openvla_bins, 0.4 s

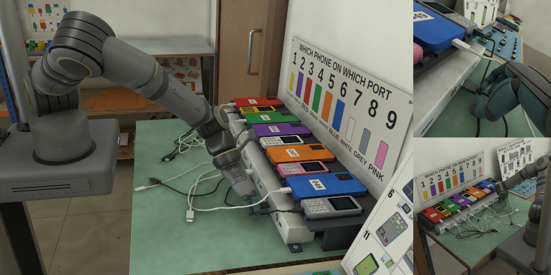R 108 161 747, 36 80 48, 16 46 -87, 5, tips 14 26 91, 15 51 92, 5 36 62. Base. Camera 502, 1 -89 -46

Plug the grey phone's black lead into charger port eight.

129 126 130 128 128 128 1 127 131 128 129 121 127 128 128 128 128 128 128
